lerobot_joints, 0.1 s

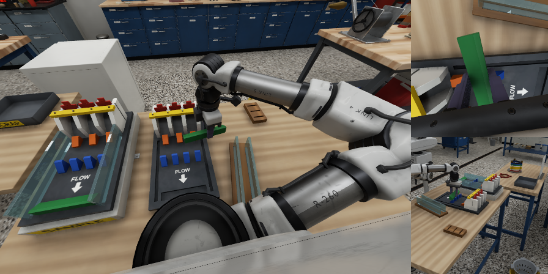R joints 84 110 -73 130 -65 89 130, 571 -83 122, 0 -1 -100, -99 -15 0, 29. Torso joints 523. Base. Head -10 52. Camera 244 -14 508, 61 -11 -78, -18 -98 0
{"j1.pos": 84.3, "j2.pos": 109.8, "j3.pos": -73.5, "j4.pos": 130.0, "j5.pos": -64.8, "j6.pos": 89.3, "j7.pos": 129.7, "grip.pos": 27, "t1.pos": 522.7, "forward.pos": 0.0, "left.pos": 0.0, "turn_left.pos": 0.0, "pan.pos": -10.4, "tilt.pos": 51.5}

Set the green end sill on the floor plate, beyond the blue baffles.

{"j1.pos": 84.7, "j2.pos": 107.7, "j3.pos": -73.5, "j4.pos": 132.6, "j5.pos": -65.6, "j6.pos": 89.4, "j7.pos": 139.9, "grip.pos": 0, "t1.pos": 523.5, "forward.pos": 0.0, "left.pos": 0.0, "turn_left.pos": 0.0, "pan.pos": -10.4, "tilt.pos": 51.5}
